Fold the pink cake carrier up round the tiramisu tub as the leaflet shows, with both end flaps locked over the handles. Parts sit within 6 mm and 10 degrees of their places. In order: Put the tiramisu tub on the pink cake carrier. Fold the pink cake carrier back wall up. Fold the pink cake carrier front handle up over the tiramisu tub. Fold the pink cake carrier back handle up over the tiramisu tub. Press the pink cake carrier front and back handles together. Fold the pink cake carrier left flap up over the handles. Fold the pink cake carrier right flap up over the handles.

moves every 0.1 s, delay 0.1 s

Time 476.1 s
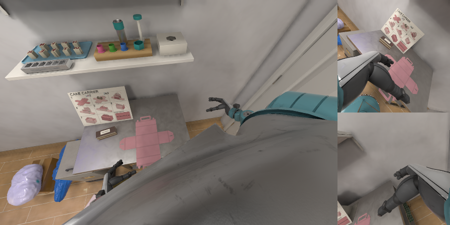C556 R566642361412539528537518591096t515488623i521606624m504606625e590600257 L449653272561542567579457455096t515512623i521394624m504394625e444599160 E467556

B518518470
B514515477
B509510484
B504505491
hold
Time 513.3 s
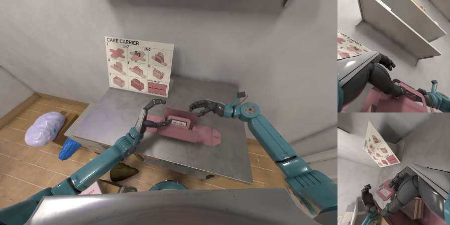C554 R528601329403492476475553581052t506489622i521554625m502557625e603597251 L497596321597491522523557421068t515494624i521412626m504411625e410605241 E498554

R500501498m503496499
Rm503493500 L500500500
Rm502492500
Rm501493500
Rm501498501 L500500498
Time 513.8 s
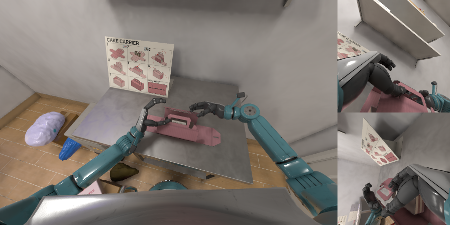C554 R528602328403490476474555579047t506489622i521554625m505549624e604597251 L497596321597491521523557421067t515494624i521412626m504411625e410605241 E498554

Rm500505502 L497500487497500501500t499500500
Rm498511502 L493500474494500501500
Rm497509500 L491505464491500502500
Rm496508499 L491512461489500503500t499501499
Rm496506499 L491518464488500503500
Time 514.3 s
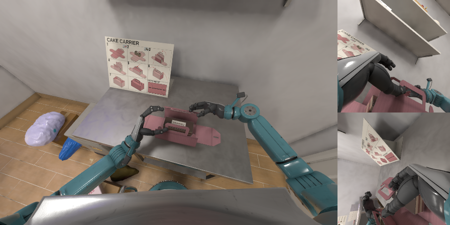C554 R528601328404490476474555579052t506489622i521554625m502559625e604597251 L493600305597498522521545413068t515494624i521412626m504411625e404603226 E498554

Rm499502500 L493520470489500502500
Rm502496501 L496516482494500501500t499501500
Rm504492501 L499508494t500500501
Rm503491500 L502496509503501499500
Rm502491500 L505486521508501498500e508507520
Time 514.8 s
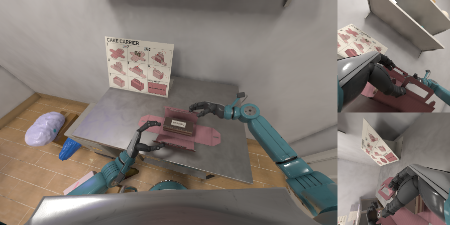C554 R528602328403490476474555579050t506489622i521554625m505554626e604597251 L492604300597501522520540411069t514495624i521412626m504411625e401601220 E498554

Rm501493499 L508484531511500498500t501499500e513510529
Rm500497498 L509486535512500497500
Rm499505499 L509490536511500497500
Rm498509500 L508495532509500498500
Rm497509500 L505498519505500499500
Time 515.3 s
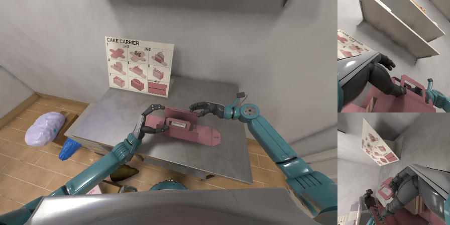C554 R528602328403490476474555579049t506489622i521554625m505552624e604597251 L496598318597491521522556420069t516495624i521412626m504411625e409605238 E498554

Rm496509500 L502499507
Rm496508501 L500500501
Rm499504503 Lt499499500
Rm503496502
Rm504492501
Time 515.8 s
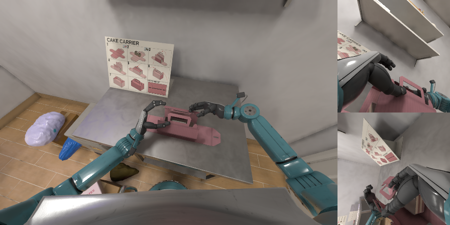C554 R528602328403490476474555579053t506489622i521554625m502559626e604597251 L497598319597491521522557421069t516495624i521412626m504411625e410605240 E498554

Rm503491500
Rm502490498
Rm501492497
Rm500496497 Lt499499500
Rm498505499
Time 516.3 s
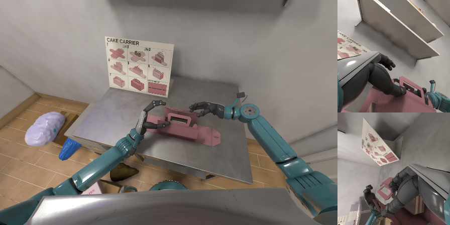C554 R528602328403490476474555579047t506489622i521554625m506547624e604597251 L497598319597491521522557421069t516495624i521412626m504411625e410605240 E498554

Rm498509500 L500502502
Rm497509500 L501505505
Rm496511502 L502506507
Rm496510504 L502505508t498499500
Rm499506504 L502502506
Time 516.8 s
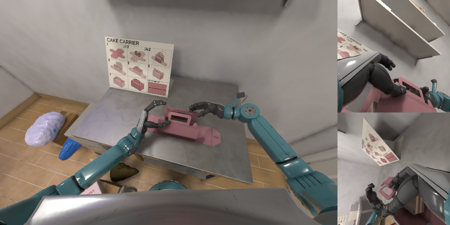C554 R528602328403490476474555579053t506489622i521554625m501560625e604597251 L497600322597491521522557421068t516494624i521412626m504411625e411605242 E498554

Rm503496502 L501501503t498500500
Rm504492501
Rm503491500 Lt498501500
Rm502488496
Rm501489494
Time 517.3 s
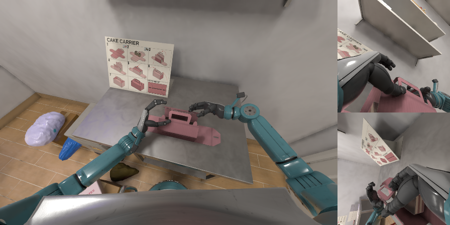C554 R528602328403490476474555579049t506489622i521554625m505552627e604597251 L498600323597491521522557421067t515494625i521412626m504411625e412606243 E498554

R500500501m500495496 L500502501t498502500
R501499503m498505499 L500505502
R500499502500500499500m498509500 L501504503
R499500498501501498500m498509501 L502500506
R498504491505503497500m496512503 L503500510499500501500t498502499
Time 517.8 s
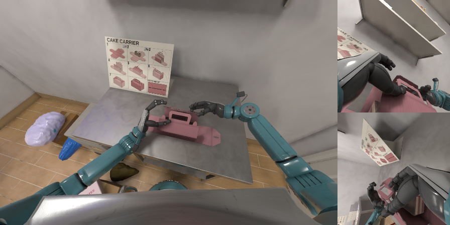C554 R528601329403492476476555580050t506489622i521554625m504553622e604597251 L498601324597491521522557421068t515494625i521412626m504411625e412606244 E498554

R497510484510505495500m496513506 L504506513497501502500
R495512482513506493500m498507505 L504512514493502503500
R495510485514507492500m501499503 L504514513489503505500
R497506490511506494500m504492500 L502512508489502505500
R498503495506503497500m503490499 L500506503494501503500t499499500
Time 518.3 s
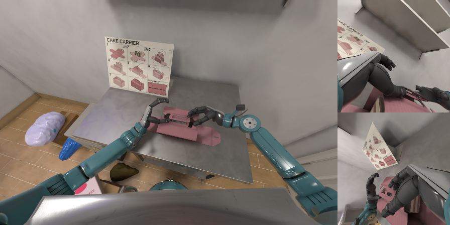C554 R527606322401507487491538592051t506489622i521554625m504556627e606597239 L500607330598501518516545412070t515496624i521412626m504411625e412604249 E498554

Rm502487496 L500502501
Rm500489494
Rm500496496 Lt499499501
Rm499507500
Rm498509500
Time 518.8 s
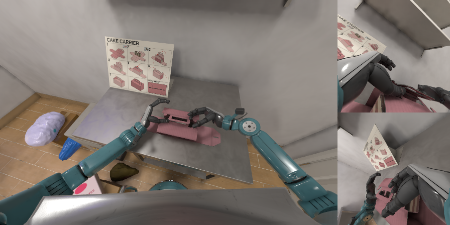C554 R526606322401508488491537593047t506489622i521554625m505549622e606598238 L500607331598501518515545412068t515495625i521412626m504411625e411604250 E498554

Rm497510501
Rm496513504
Rm496513506
Rm499507505
Rm503500503 Lt501499499
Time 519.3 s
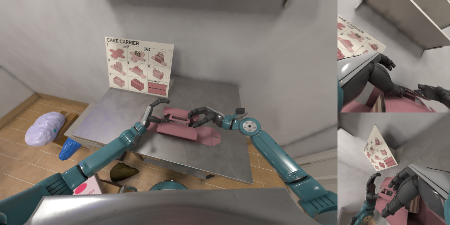C554 R526606322401508488492537593053t506489622i521554625m501561627e606598238 L500607331598501518515545412068t514495625i521412626m504411625e411604250 E498554

R499502500m504493501
Rm503490499 Lt501500499
Rm501487496
R500500500m500489493
Rm499498497
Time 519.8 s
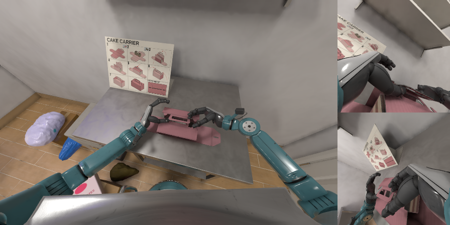C554 R526606322401508488491537593046t506489622i521554625m506547624e606598238 L500607331598501518515545412068t516494624i521412626m504411625e411604250 E498554

Rm498508500
Rm498509500
Rm497510501 Lt499501501
Rm496513504
Rm497512506
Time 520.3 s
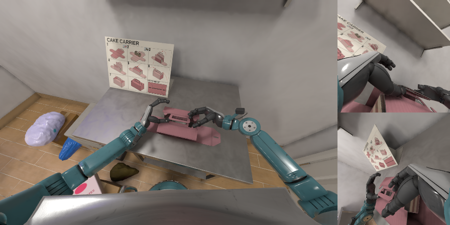C554 R527606322401508488491537593051t506489622i521554625m502556623e606598238 L500607331598501518515545412069t515495625i521412626m504411625e411604250 E498554

Rm500506504
Rm503498502
R499501500m503492500 L499499498t500502500i500502500m500503500
R500498503m503491500 L497498489503499501500i500504500m500505500
R501494507m502489498 L495496478507497502500i500504500m500505500
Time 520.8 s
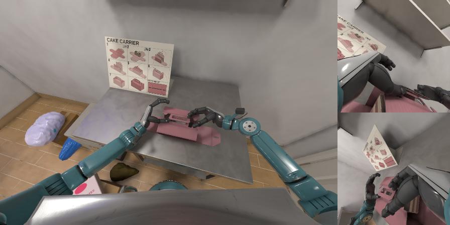C554 R527606322401508488491537593050t506489622i521554625m505554627e606597239 L499607329598502518515547413068t516496625i521413625m504414625e411604248 E498554

R503490513m500491496 L493491468509497500500t500502500i500504500m500505500
R505488520m499497496 L492487463507498499500i500505500m500505500
R507490529500502499500m498507500 L492489461501501502500m500505500
R509495535499504499500m498509500 L493493462493504506500t499502500i500505500m500505500
R509503536500505498500m497509500 L495498467488507509500i500505500m500505500
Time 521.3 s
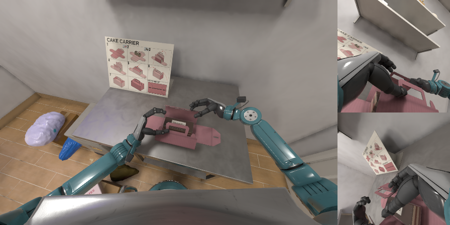C554 R530601335401509490494538593049t506489622i521554625m504553624e605596249 L495602309598506519513551415062t516498625i521420626m504422625e403602231 E498554

R508510534501506497500m496510501 L497502473485509510500t499502499i500505500m500505500
R506513527503507496500m499504502 L499505480483510511500t500502500i500505500m500505500
R504512516505507496500m501498502 L500506486481510511500t500502500i500505500m500505500
R499505497508508495500m503494500 L501505492481511510500i500505500m500505500
R495496480512509494500 L502505497481511509500t500501500i500505500m500505500
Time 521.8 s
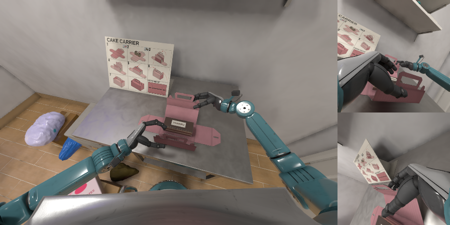C554 R532606345402517505510528596051t506489622i521554625m504556625e601598252 L495605298595529492487517402057t515501625i521429626m504430625e389592235 E498554

R491492466515509494500m501496499 L502504501482509508500t500502500i500506500m500505500
R489493459516509495500m501495499 L501503502483507507500i500506500m500505500
R489497459515507496500m501495499 L501502501486506505500i500506500m500505500
R491501465513505497500 L500502501490504504500t500501500i500506500m500505500
R495502480508503498500m500499500 L500501501495501502500t500501500i500506500m500505500
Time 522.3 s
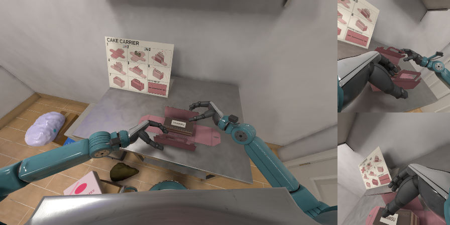C554 R527604327405521523524502597049t506489622i521554625m505552625e599602228 L495607298591534475476491403051t515503625i521437626m504437625e383581252 E498554

R498501493m499502501 Lt500501500i500506500m500505500
Rm497504501 Lt500501500i500506500m500505500
Rm497506501 Li500506500m500505500
Rm497505500 Lt500501500i500506500m500505500
Rm500503499 Li500505500m500506500
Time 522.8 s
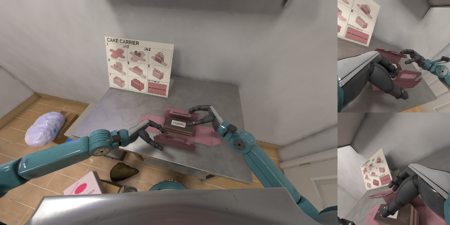C554 R527604326405521524525500597052t506489622i521554625m502558626e598602226 L496607298591534474477490403044t515505625i521446626m504445626e383581252 E498554

Rm502499499 Lt500496500i500504498m500501499
Rm503494499 Lt501483501i499511495m500504497
Rm503490498 Lt500496500i500501500m500502500
Rm502490499 Lt500499499
Rm501491498 Lt500500499i501496502
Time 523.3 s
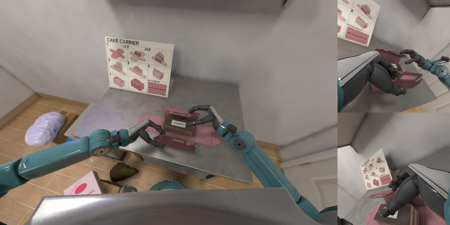C554 R527605326405521524525500597049t506489622i521554625m505551625e598602226 L496607298591534474477490403032t515497625i521451625m504450625e383581252 E498554

Rm500496499
Rm498502500 Lt500494500
Rm498509501 Lt500490500
Rm497509500 Lt500487500
Rm496509500 Lt500487500
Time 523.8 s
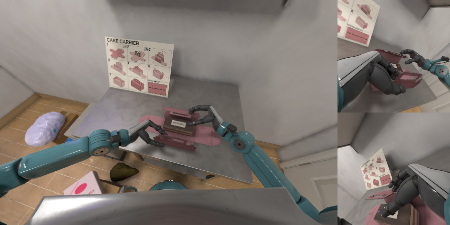C554 R527604326405521524525500597051t506489622i521554625m504555625e598602226 L496607298591534474477490403022t515487625i521450626m504450625e383581252 E498554

Rm497507500 Lt500488500
Rm500503501 Lt500490500
Rm503497502 Lt500491500
Rm503491500 Lt500491500
Rm502492500 Lt500492500
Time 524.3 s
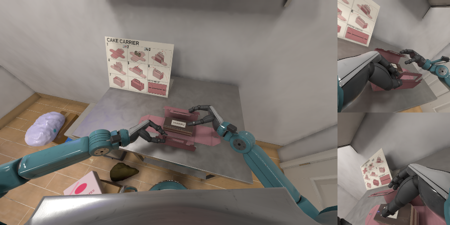C554 R527605326405521524525500597052t506489622i521554625m504558626e598602226 L496607298591534474477490403006t515471625i521450626m504450625e383581252 E498554

Rm502494499 Lt500492500
Rm501496500 Lt500493500
Rm501496500 Lt499493500
Lt501488496i499509497m500504498
Rm500497499 Lt502476490i498518492m501509495
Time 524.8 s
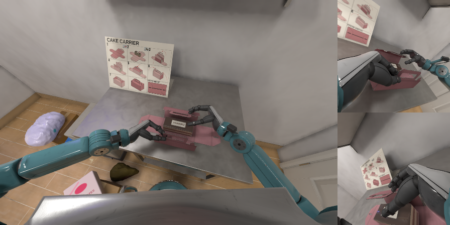C554 R527605326405521524525500597049t506489622i521554625m505551626e598602226 L495607298591534474477490403000t515463625i521450626m504450626e383581252 E498554

Rm500498499 Lt504467483i497525487m501513493
Rt503513502 Lt504468483
Rt504521503 Lt504467482
Rt505532503 Lt504467483
Rt504530500
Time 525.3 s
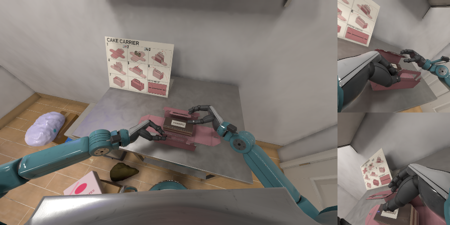C554 R527605326405521524525500597022t510515626i521554625m506550626e598602226 L496607298591534475477490403000t515463624i521452625m504452625e383581252 E498554

Rt504529498
Rt505528495
Rt506528492
Rt506528490
Rt506528488
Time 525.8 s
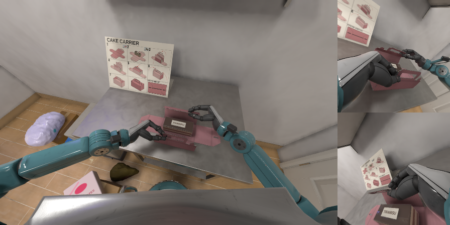C554 R527604326405521524525499597002t514539623i521554625m506558629e598602226 L496607298591534475477490403000t515463624i521452625m504452625e383581252 E498554

Rt506528487
Rt505526487
Rt505524488i501498500m499488496
hold
hold
